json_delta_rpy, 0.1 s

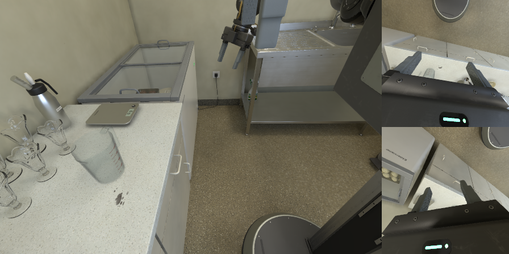R 381 -471 395, 33 14 -93, -72 68 -15, 70. L 387 7 626, 0 0 -100, 0 100 0, 110. Camera 443 273 678, 12 -75 -65, -99 -9 -8

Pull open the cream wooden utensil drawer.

{"right": {"position": {"x": 0.8, "y": 2.2, "z": -14.7}, "rotation": {"roll": -0.3, "pitch": -2.6, "yaw": 3.8}, "grip": 0.59}}
